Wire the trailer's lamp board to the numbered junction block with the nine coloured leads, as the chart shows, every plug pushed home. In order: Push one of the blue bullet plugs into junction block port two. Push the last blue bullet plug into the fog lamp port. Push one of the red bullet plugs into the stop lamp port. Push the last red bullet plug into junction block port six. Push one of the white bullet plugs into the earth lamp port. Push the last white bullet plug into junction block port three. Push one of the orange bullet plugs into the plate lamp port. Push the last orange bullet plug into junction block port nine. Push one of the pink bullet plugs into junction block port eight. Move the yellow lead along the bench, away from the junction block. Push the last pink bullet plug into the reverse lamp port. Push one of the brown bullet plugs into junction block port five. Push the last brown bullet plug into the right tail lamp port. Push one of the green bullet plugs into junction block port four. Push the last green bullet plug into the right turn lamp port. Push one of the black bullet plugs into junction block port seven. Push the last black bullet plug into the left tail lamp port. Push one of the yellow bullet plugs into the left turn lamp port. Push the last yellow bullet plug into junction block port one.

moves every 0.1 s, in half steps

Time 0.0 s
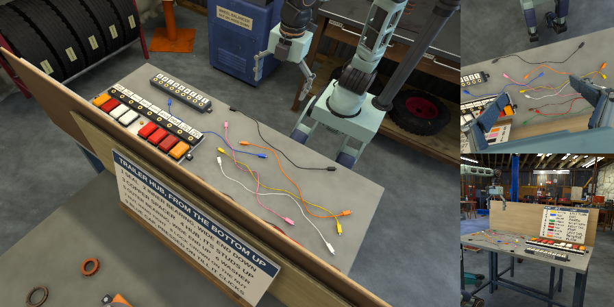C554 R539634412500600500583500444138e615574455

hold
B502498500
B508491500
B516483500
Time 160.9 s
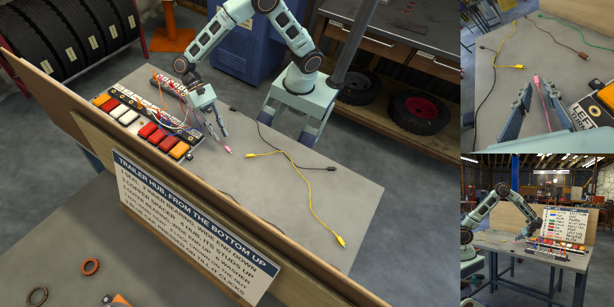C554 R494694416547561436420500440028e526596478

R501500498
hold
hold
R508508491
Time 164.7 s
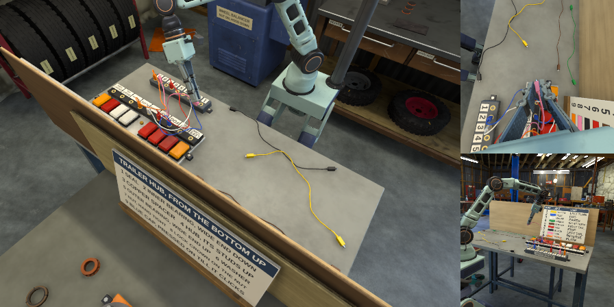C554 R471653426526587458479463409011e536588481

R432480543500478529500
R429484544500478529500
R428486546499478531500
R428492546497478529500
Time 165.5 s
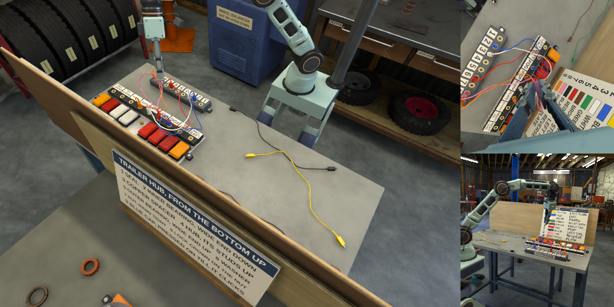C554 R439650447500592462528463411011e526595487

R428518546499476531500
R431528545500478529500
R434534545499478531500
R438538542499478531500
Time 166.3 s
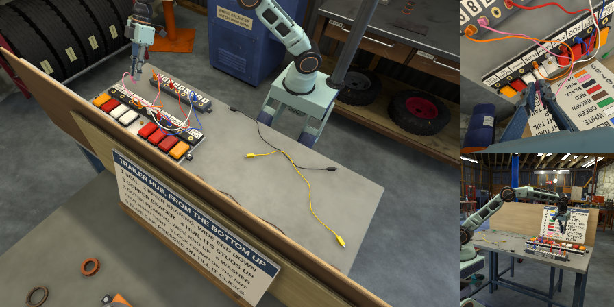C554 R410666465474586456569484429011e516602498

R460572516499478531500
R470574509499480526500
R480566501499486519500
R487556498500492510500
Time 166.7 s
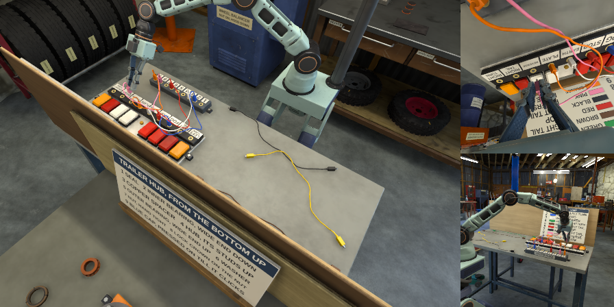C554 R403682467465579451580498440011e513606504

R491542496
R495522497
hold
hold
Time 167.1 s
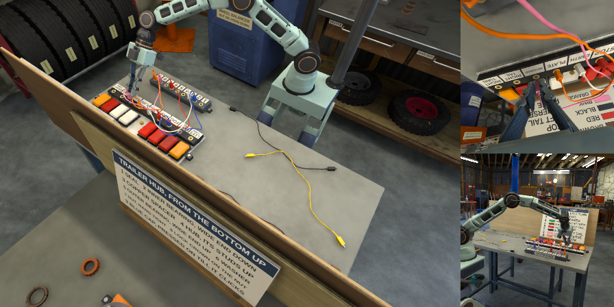C554 R402688467464579450581500441011e511609504

hold
hold
R500502500
R501506498499500502500
R499512497
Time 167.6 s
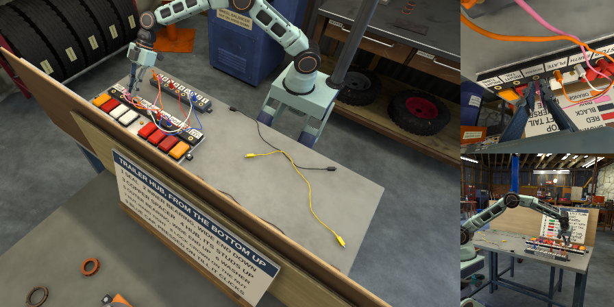C554 R402688466464579450581500441011e511609504

R500512500
R499510502
R500510500
R500512500
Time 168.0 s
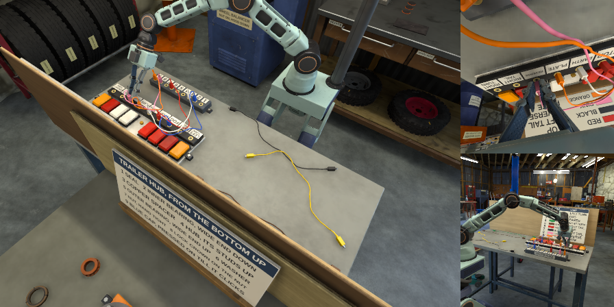C554 R402690466463578450581500441011e511609505

R502516501501500498500
R504518501502500497500
R504522501503500495500
R506526502504498493500
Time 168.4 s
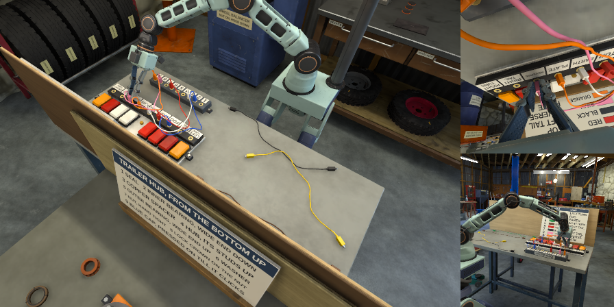C554 R402691466463578450581500441011e511609505

R506530502504498493500
R508534503
R509534501506500492500
R511534502
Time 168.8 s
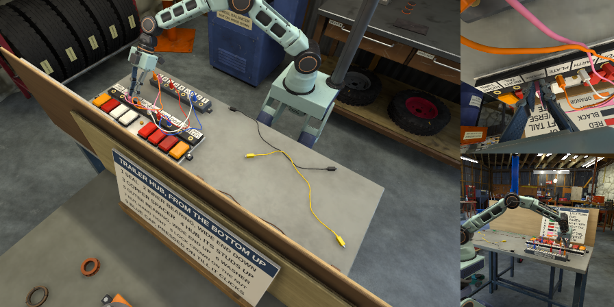C554 R402692466463579451580501441011e510610504

R511538502505498489500
R512544503505498489500
R512548503
R514554505508498488500
R514558505509498487500
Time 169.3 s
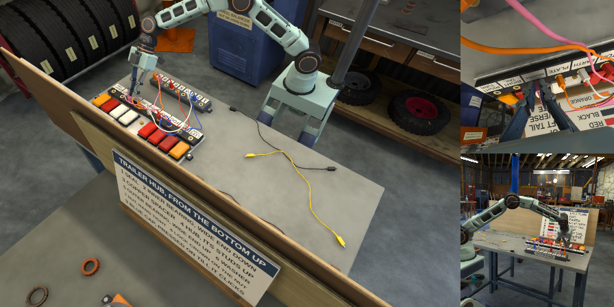C554 R402692466463579451580500441011e510610504

R517564504
R496506499500500500500
hold
hold
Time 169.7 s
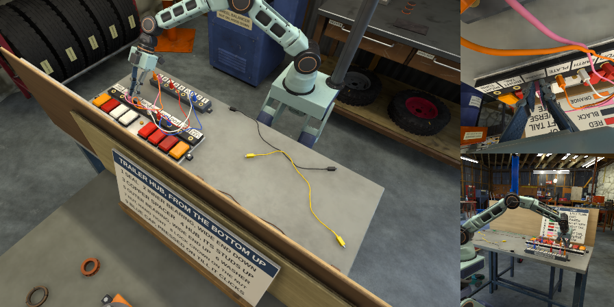C554 R402692466464579450581500441011e510610505

hold
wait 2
R496502499
R496498499
hold
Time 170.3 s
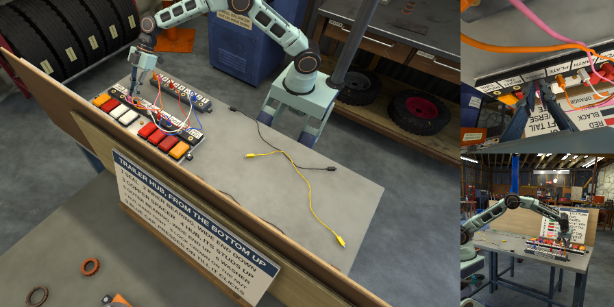C554 R402692466464579451581500441011e510610504

hold
R500500500500500500500
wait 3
R500500500500500500516
hold
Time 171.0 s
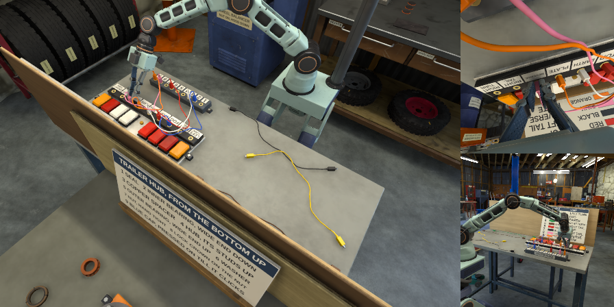C554 R402692466464579451581500441013e510610504

hold
hold
hold
hold
R503478507
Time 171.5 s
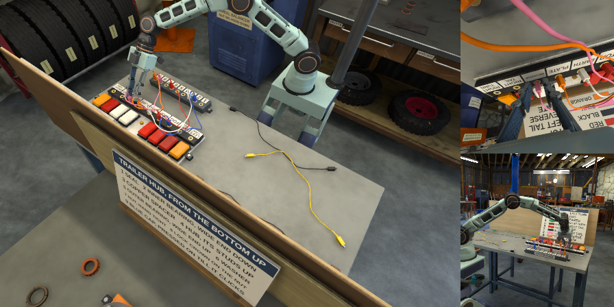C554 R402692466464579451581500441028e510610504

R507452512502500501500
R514430519508496503500
R518420520513490502500
R523410516521484505500
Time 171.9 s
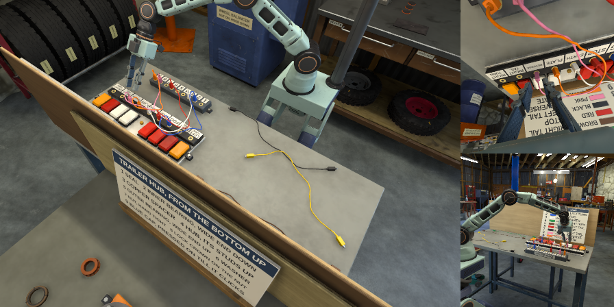C554 R404678470465581454583504444028e515604504

R530410506528480505500
R540416484531478504500
R546430464529478503500
R553444447529478503500
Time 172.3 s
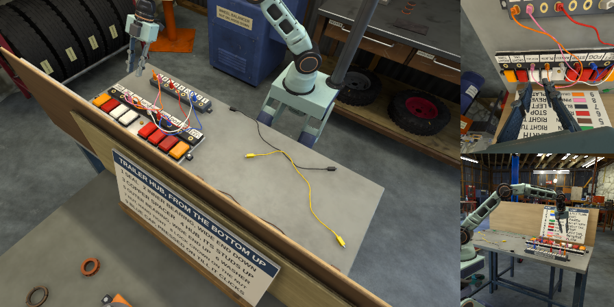C554 R413660467468589467590518460028e523596497

R557456430531478504500
R557470423531478504500
R555478422528478505500
R556484417528478505500
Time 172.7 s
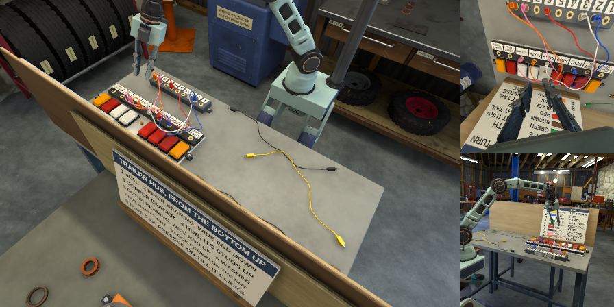C554 R425652451469593483594528481028e532590486

R555488419529480503500
R556496417531480504500
R557502415530478506500
R557508415529478503500
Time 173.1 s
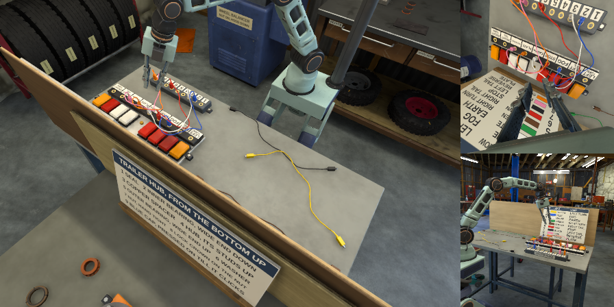C554 R438651433466594499594534504028e539588475

R554514420529478503500
R556522417531478504500
R555524419528480505500
R554530420528478505500
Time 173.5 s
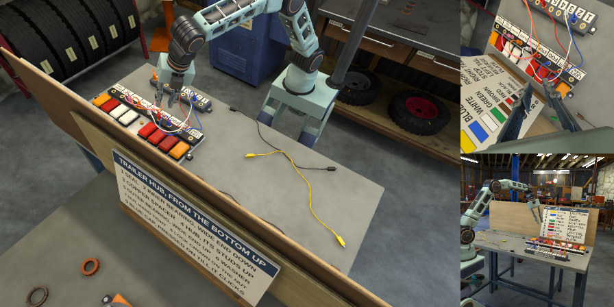C554 R450655415462591515591533526028e542591463

R554536420530478506500
R552538424530478506500
R552542427528478505500
R552544427529478503500
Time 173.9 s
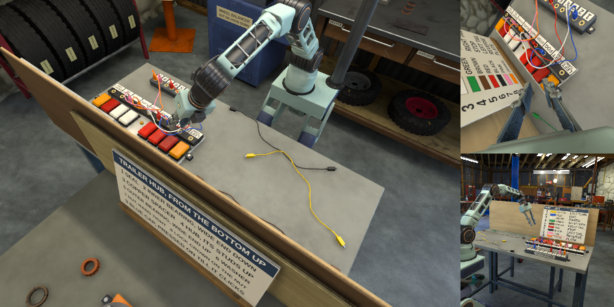C554 R462664398455585528583528549028e546598448

R551546428529480503500
R552552427530478506500
R553554429530478506500
R550558433528478505500
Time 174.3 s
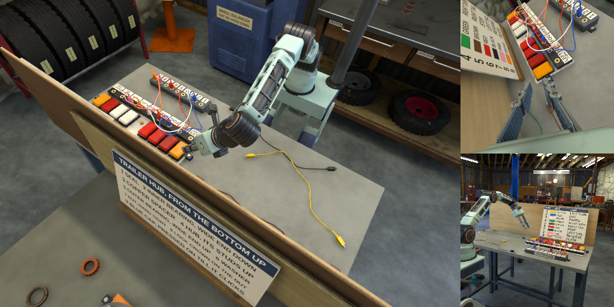C554 R474674382446575539572517567028e550611432

R546562439528478505500
R542564449527480503500
R536562457524482504500
R528554469519486503500
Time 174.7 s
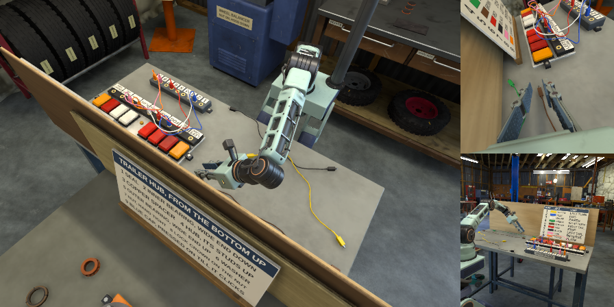C554 R483688370438565544561504579028e555626420

R521540476512490503500
R511520488
R502506497
hold
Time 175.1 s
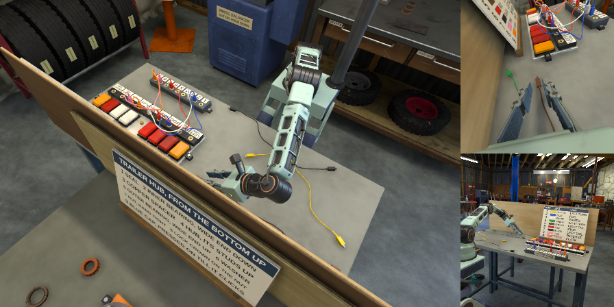C554 R486694367435561545557501582028e558632417

hold
R494508506
R485518512501500498500
R481522514
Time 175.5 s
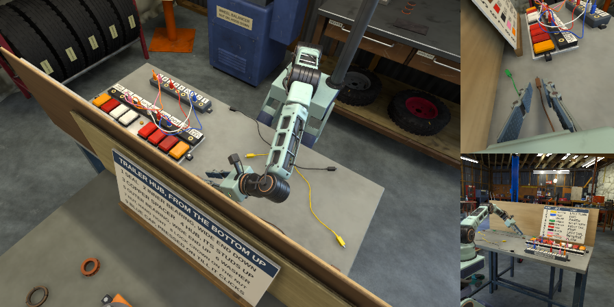C554 R484696368435561545557500582028e557632417

R484522513
R486518510
R487516508498498499500
R491512506
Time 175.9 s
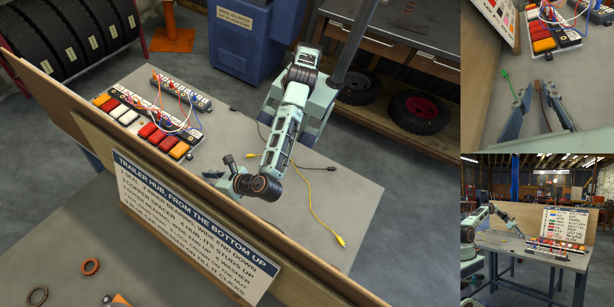C554 R481700370435562545557500582028e555631418

R494506506
R498504503
hold
hold
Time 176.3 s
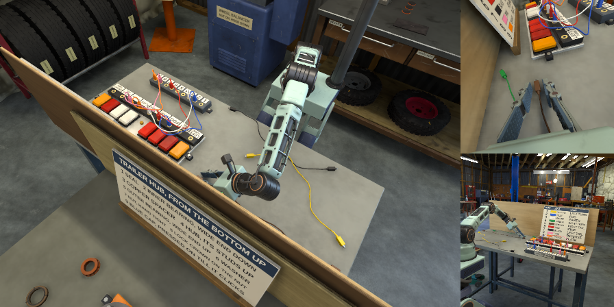C554 R480701371435562544557500582028e555631418

hold
R500500500500500500472
hold
hold
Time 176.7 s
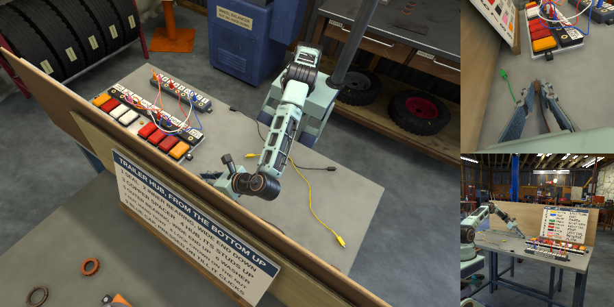C554 R480701371435562544557500582013e555631418

hold
hold
hold
hold
hold
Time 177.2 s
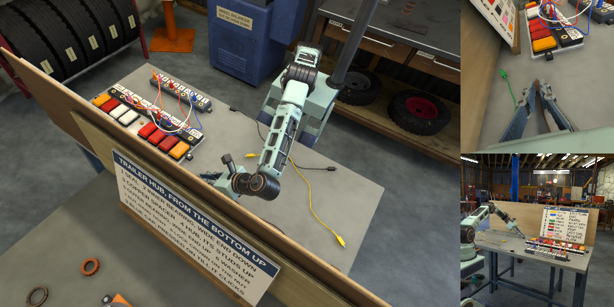C554 R480701371435562544557500582011e555631418

R497478505498502499500
R495454511492506497500
R495432518483512496500
R493422522476518496500
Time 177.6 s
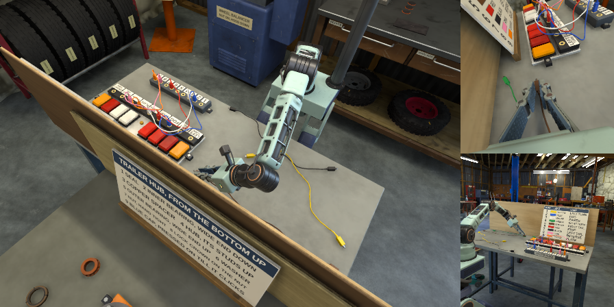C554 R479692373438566543560504580011e554624422

R489412527473522497500
R487410530473522494500
R484412535471522493500
R479416541470522494500
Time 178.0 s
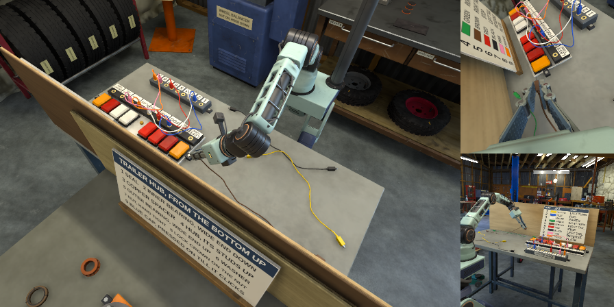C554 R477673380448577537573518566011e551610432

R471424550472522495500
R465432559472522495500
R458442566472522495500
R455452571472522495500
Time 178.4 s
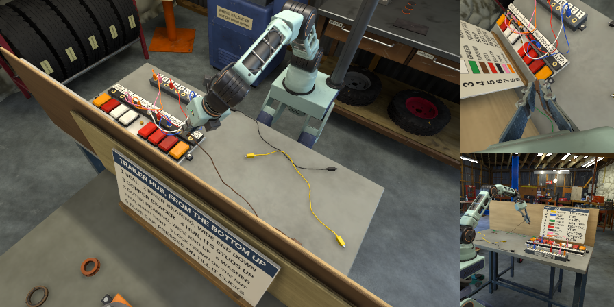C554 R469657392456586527583528548011e548598447

R451462573472522495500
R449468579470522494500
R451476583470522494500
R455482585470522494500
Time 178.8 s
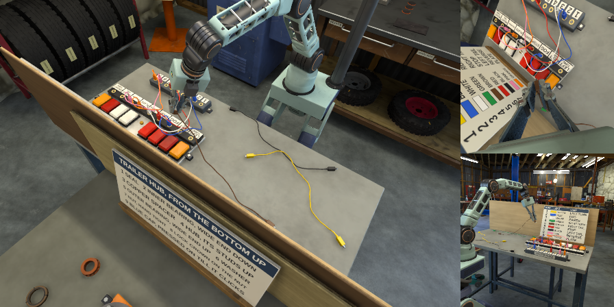C554 R458650410463592513591533526011e546589462

R462490588472520495500
R468496594471522497500
R475504594471522497500
R483510593472520495500
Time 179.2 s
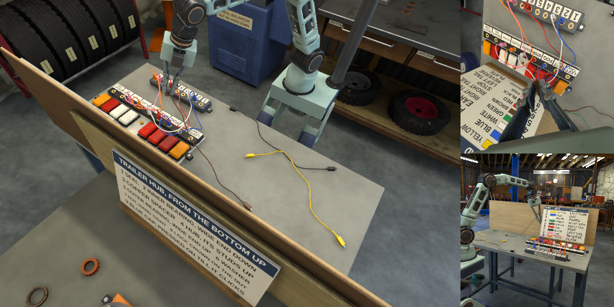C554 R451649430467594497594533503011e549583477

R488516593471522493500
R493520596471522493500
R498526595472522495500
R503530592472522495500
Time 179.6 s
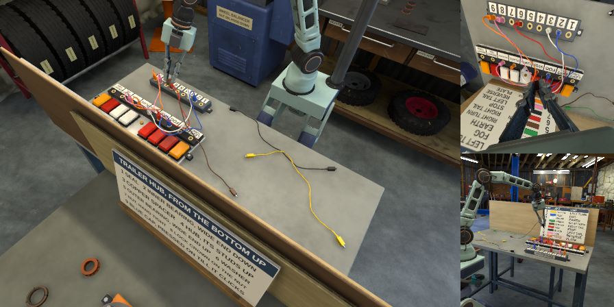C554 R449654451469593481594527480011e554579488

R505534593472522495500
R503538592470522494500
R506542588470520494500
R503548584470520494500
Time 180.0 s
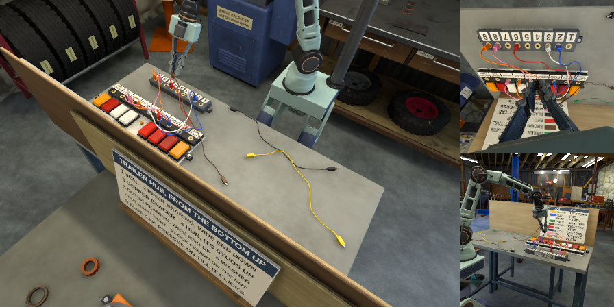C554 R450662471468588465590517460011e557577496

R501562573473522494500
R498572557473522494500
R494574534476518496500
R492572519482514498500
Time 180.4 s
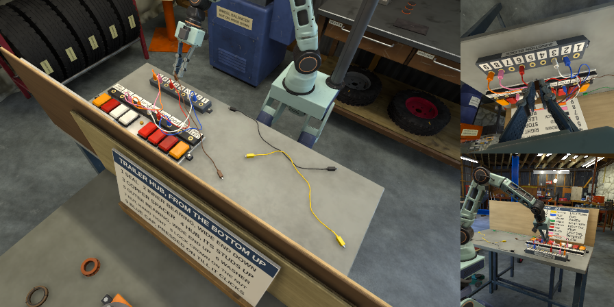C554 R449677484465581452583503444011e550580501

R492560504489508498500
R496544499
R497522501
R500506500
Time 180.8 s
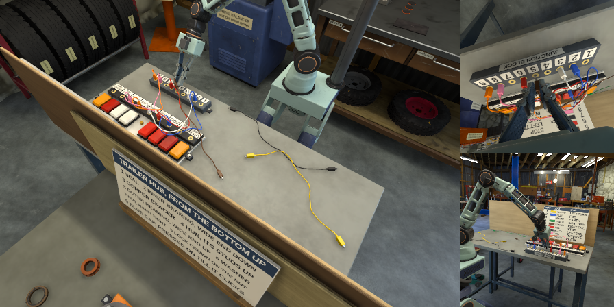C554 R448687484464579450581499441011e544583503

hold
hold
hold
R500500500
R499504502
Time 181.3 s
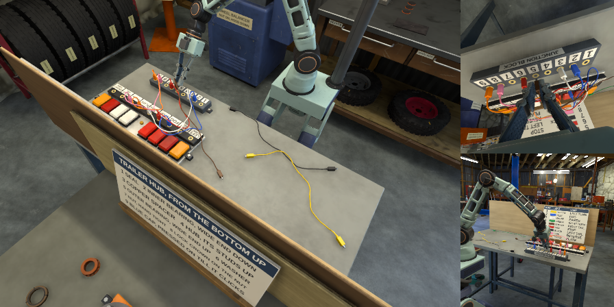C554 R448687484464579450581500441011e544583503

R501510503501500503500
R502512501
R501512498
R500512500
